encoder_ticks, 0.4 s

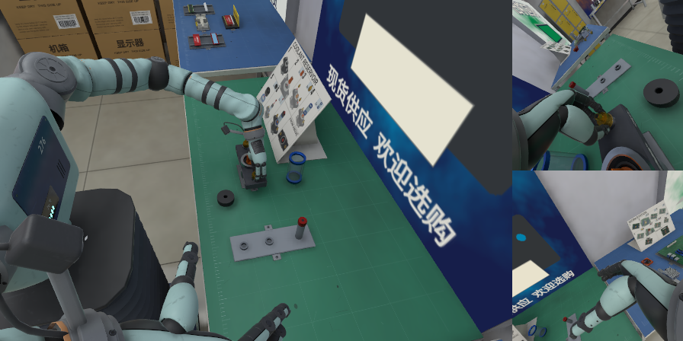R joints -3 92 54 129 -109 91 -89, 364 -303 528, 44 75 -48, 70 -63 -33, 81, tips 13 -10 103, 18 89 104, 3 90 105. L joints 52 53 -58 77 122 -64 -43, 513 209 84, 0 -1 -100, -20 98 -1, 10, tips 14 -29 103, 22 -57 105, 5 -46 102. Torso joints 313. Base. Camera 352 -412 801, 17 65 -74, 98 -22 3
2009,3100,2667,3516,813,3079,1031,81,13,-10,103,18,89,104,3,90,105,2640,2651,1386,2924,3439,1324,1554,10,14,-29,103,22,-57,105,5,-46,102,313,0,0,2048

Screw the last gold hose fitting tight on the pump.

2010,3101,2670,3519,812,3082,1034,81,13,-10,103,18,89,104,3,90,105,2638,2654,1387,2928,3440,1324,1555,0,15,-57,90,17,-35,99,4,-37,98,313,0,0,2048
